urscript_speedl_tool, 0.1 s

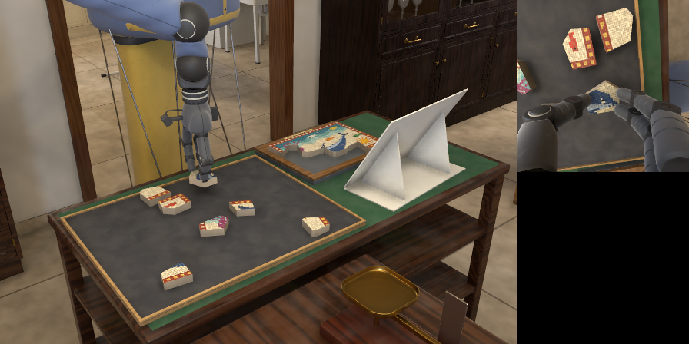R -156 632 1251, 0 100 0, -35 0 94, 39, tips 0 -31 177, 15 31 179, -15 31 178. Camera 710, -1 46 89, 100 2 0

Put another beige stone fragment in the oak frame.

speedl(in_tool([-0.179, 0.006, -0.051, 0.00, -0.08, -0.73]), a=5)
rq_move(214)
set_thumb([0.000, 0.000, 0.000])
set_index([0.000, 0.000, 0.000])
set_middle([0.000, 0.000, 0.000])
